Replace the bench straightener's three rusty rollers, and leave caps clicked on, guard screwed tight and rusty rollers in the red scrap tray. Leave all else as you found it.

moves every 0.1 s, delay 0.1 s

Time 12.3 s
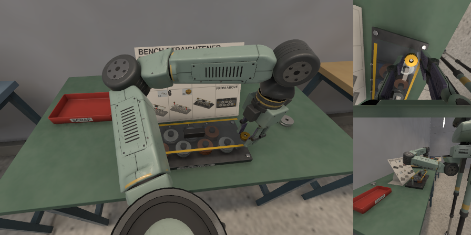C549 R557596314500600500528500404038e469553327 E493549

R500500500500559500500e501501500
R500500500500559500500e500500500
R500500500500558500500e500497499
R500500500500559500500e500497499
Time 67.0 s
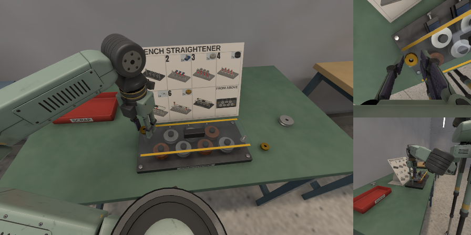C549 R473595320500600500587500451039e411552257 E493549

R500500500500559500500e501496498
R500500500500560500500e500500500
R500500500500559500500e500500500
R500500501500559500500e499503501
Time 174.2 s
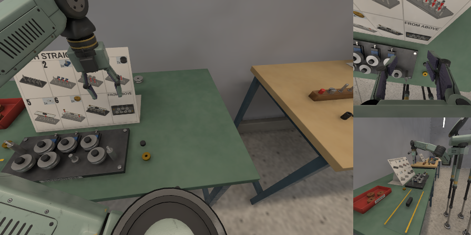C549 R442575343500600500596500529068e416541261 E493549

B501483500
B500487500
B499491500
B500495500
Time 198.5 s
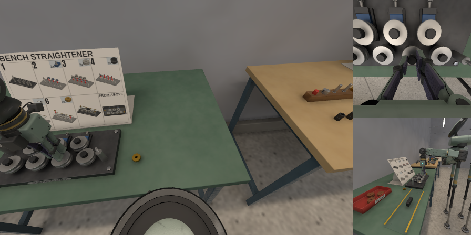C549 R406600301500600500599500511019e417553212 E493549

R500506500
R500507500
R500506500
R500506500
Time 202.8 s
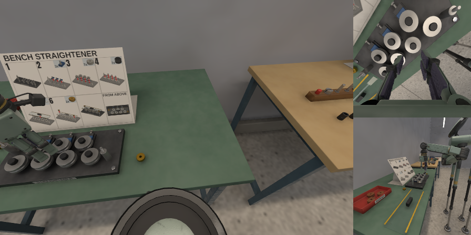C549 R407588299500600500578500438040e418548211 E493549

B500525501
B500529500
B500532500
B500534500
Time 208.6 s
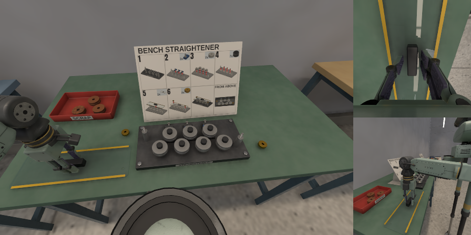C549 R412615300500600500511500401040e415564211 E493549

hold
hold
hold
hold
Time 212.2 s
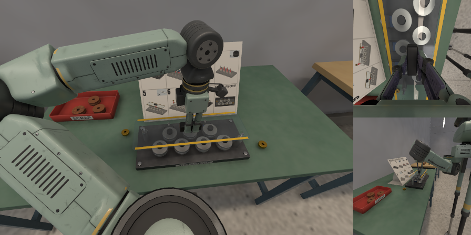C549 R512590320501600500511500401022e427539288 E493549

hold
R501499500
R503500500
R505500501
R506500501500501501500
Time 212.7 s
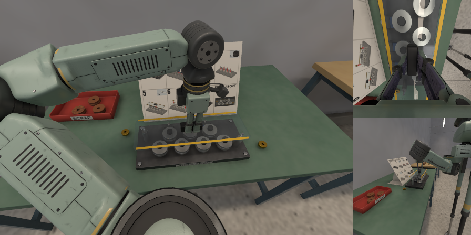C549 R513590320501600500511500401022e428539289 E493549

R505501501
R503503500
R500504500
R500504500
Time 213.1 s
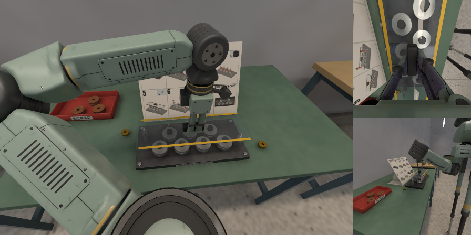C549 R514591320500600500510500401022e429539291 E493549

R500505500
R500506500
R500505500
R500504500
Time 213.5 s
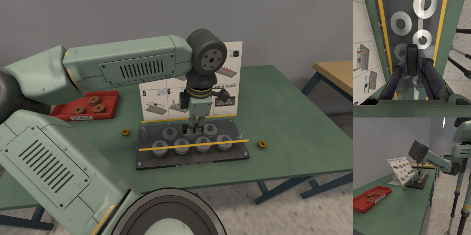C549 R514594320500600500510500401022e429539291 E493549

R500504500
R500505500
R500506500500500500518
R500504500
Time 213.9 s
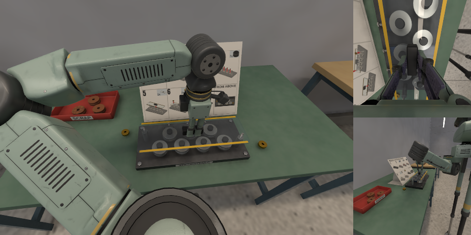C549 R514596320500600500510500401022e429540291 E493549

hold
hold
hold
hold
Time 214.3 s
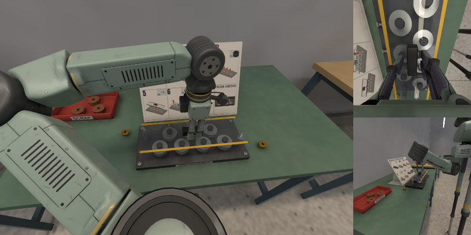C549 R514597320500600500510500401040e429541291 E493549

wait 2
R500491500
R500481500500499500500
R497469500500493500500e501493496
R492464501500487500503e499499497
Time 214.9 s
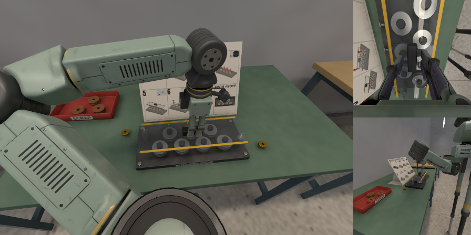C549 R514592320500600500511500401040e429539291 E493549

R479469504500480500500e492501487
R466481507499475500500
R455494509499470500500
R449504510500469500500
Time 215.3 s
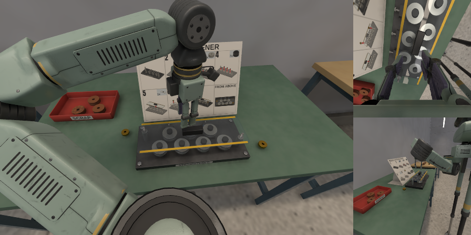C549 R504581322500600500540500408043e426539285 E493549

R448511511500468500500
R447514511500467500500
R448514510500468501500
R448515510500468501500
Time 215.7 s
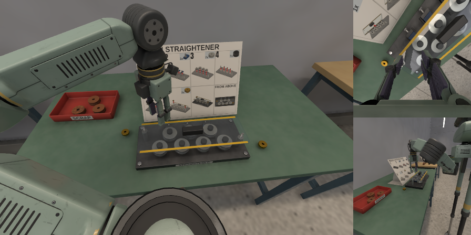C549 R480586327501600500580499440043e416542265 E493549

R449516510500468501500
R449519511500467501500
R451523510500467501500
R457528509501468501500
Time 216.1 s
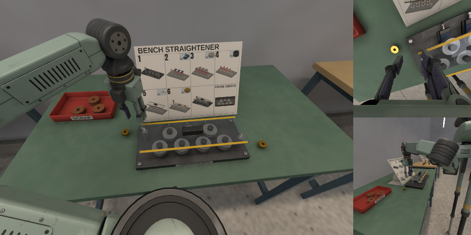C549 R462592331501600499597499476043e414543257 E493549

R465535507501470501500
R475539505501472501500
R486534503500478501500
R495524502500485500500
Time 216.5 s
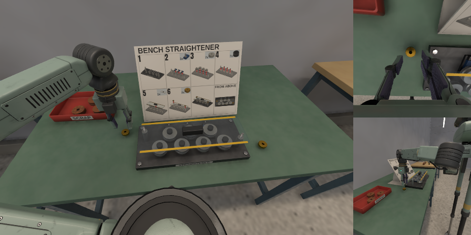C549 R448608334500600499598500521043e412547251 E493549

R500512501501493500500
hold
hold
hold
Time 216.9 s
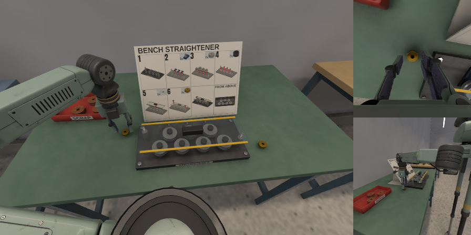C549 R448611334500600500596500527043e412548251 E493549

R500500500
hold
R500503500
R501507500
R501511500
R500514500
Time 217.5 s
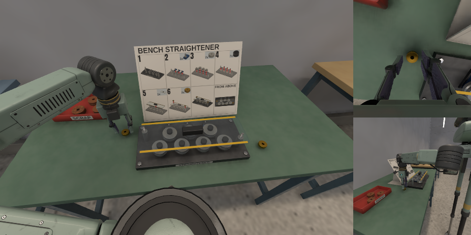C549 R448613334500600500596500527043e412549251 E493549

R500513500
R500509500
R500505500
hold
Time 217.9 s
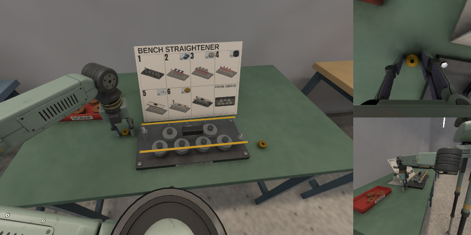C549 R448617334500600500596500527043e411551251 E493549

hold
R500499500500500500474
hold
hold
hold
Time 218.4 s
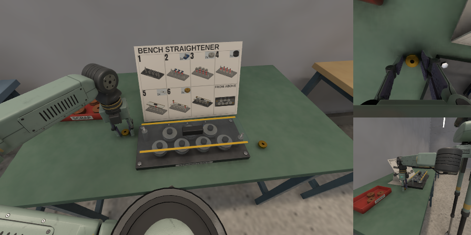C549 R448617334500600500596500527036e411551251 E493549

hold
hold
hold
hold
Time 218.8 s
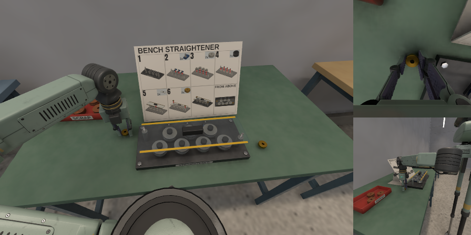C549 R448617334500600500596500527028e411551251 E493549

hold
hold
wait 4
R501490500500496500500
R502478500500491500500
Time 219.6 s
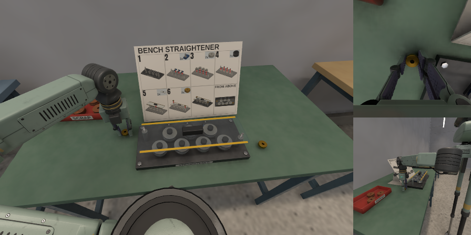C549 R448617334500600500596500527028e411550251 E493549

R505466498500479500500e505484499
R510460495500468500500e505486499
R519458492500461500500e505487500
R526463489499461500500e505488502
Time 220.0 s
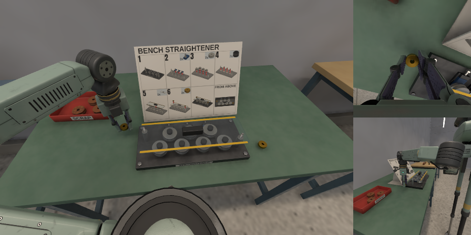C549 R451605333500600501585499552028e413546250 E493549

R533468486499460500500e503492506
R536474484499460499500e504491506
R536481484500463499500e503495508
R531489487499468499500e503494507
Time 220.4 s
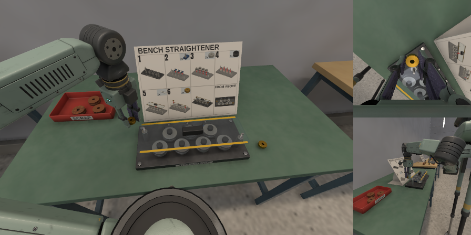C549 R465591327500600501538500592028e415540252 E493549

R521501491499475499500e500502508
R511510495499482500500e497509507
R504510499500490500500e496511505
hold
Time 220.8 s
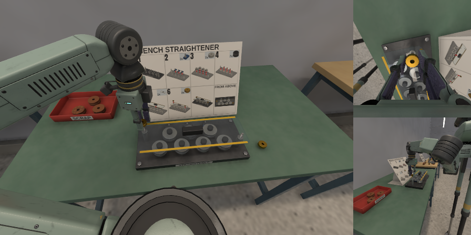C549 R472591323500600500509500600028e415541254 E493549

R500500500
hold
hold
R499500500
R498501500
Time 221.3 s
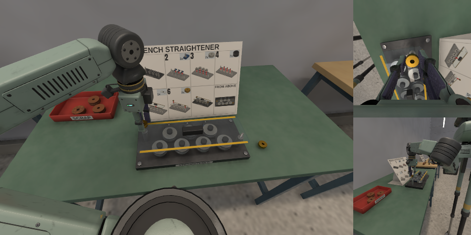C549 R472592323500600500506500600028e414543255 E493549

R498503500
R499505500
R500506500
R500506500
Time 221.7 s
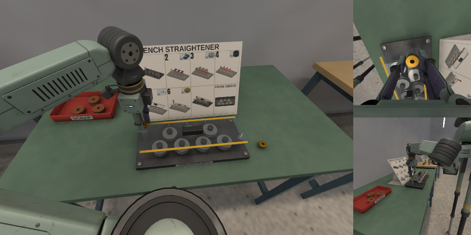C549 R472593323500600500506500600028e414543255 E493549

R500506500
R500505500
R500504500
hold
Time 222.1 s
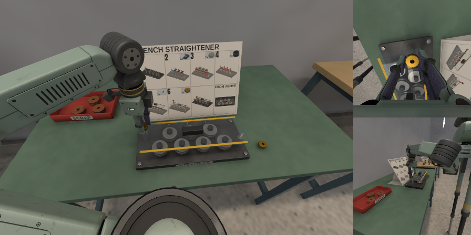C549 R472595324500600500506500600028e414544255 E493549

hold
R499501499500521500500
R499501499500543500500
R499501499500555500500
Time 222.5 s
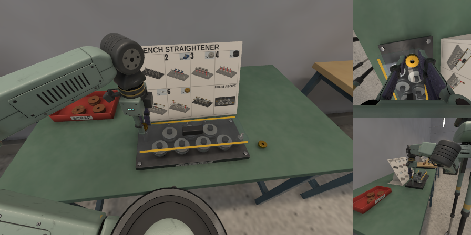C549 R472596324500600500514500599028e413545255 E493549

R499501499500556500500e497514506
R499501499500556500500e500501500
R499501499500555500500e500500499
R499501499500555500500e500501500
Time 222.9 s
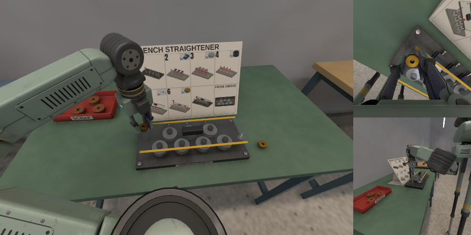C549 R472596324500600500579500561028e412551258 E493549

R499501499500555500500e499505501
R499501499500556500500e501498499
R499501499500556500500e500503501
R499501499500555500500e501499500
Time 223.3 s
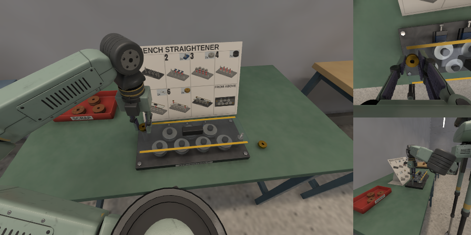C549 R472596324500600500598500479028e411552258 E493549

R499501499500556501500e500501501
R499501499500556501500e500499499
R499501499499555501500e499502501
R499501499500555501500e500500500
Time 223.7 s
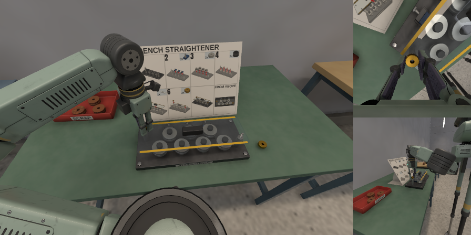C549 R472596324501600500563500422028e411552258 E493549

R499501499500555501500e500497498
R499501499500555501500e500499499
R498501499500554501500e500501499
R498501499500556501500e500503501
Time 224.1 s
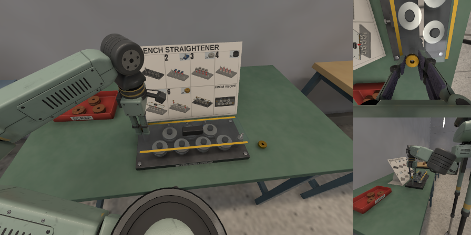C549 R472596324500600500491500400028e411552258 E493549

R498501499500556501500e501497498
R498501499500555501500e500502501
R498501499500555501500e500499499
R498501499500555501500e500500500
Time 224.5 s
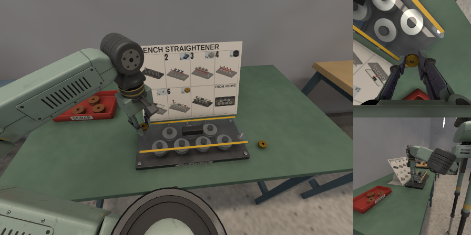C549 R472596324500600500424500435028e411552258 E493549

R498501499500556501500e500497497
R498501499500556501500
R498501499500552501500e497517507
R498501500500533500500
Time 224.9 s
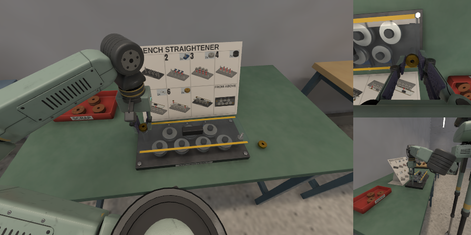C549 R472596324500600500400500507028e411553259 E493549

R499501500500514501500
R499501500500503501500
hold
R500500500500500500500
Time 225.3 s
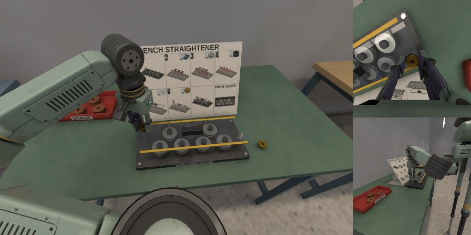C549 R472596324500600500407500536028e411557260 E493549

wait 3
R499500500500499500510
R499501500500495500500
R499501500500476500500
R500501500500456500500
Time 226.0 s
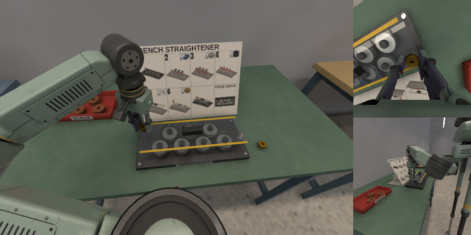C549 R472596324500600500406500533032e411557260 E493549

R500500499500444500500e507471488
R500499500500442500500
R500499500500443500500
R500500500500441500500e505483493
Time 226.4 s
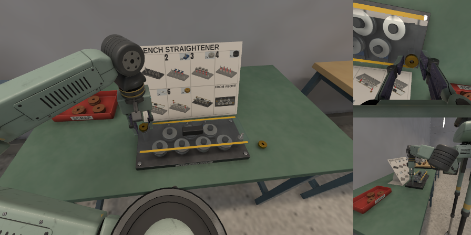C549 R472596323500600500406500466038e413547256 E493549

R500500500500441500500e501496498
R500500500500442500500e500500500
R500500500500441500500e499502500
R500500500501442500500e500500498
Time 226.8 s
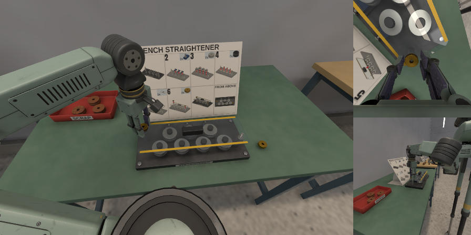C549 R472596323500600499472499404038e414543254 E493549

R500500500501442500500e500501499
R500500500500442500500e500500500
R500500500500441500500e501497499
R500500500500441500500e500500500
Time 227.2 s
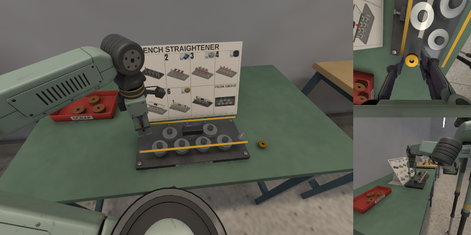C549 R472596323500600500541500409038e414543254 E493549

R500500500500442500500e498505501
R500500500500443500500e499501500
R500500500500443500500e499501500
R500500500500441500500e500498499
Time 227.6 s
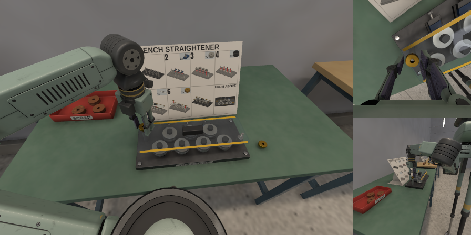C549 R472596323500600500595500468038e414543254 E493549

R500500500500441500500e500500499
R500500500500442500500e500500499
R500500500500442500500e501497498
R500500500500442500500e500500500
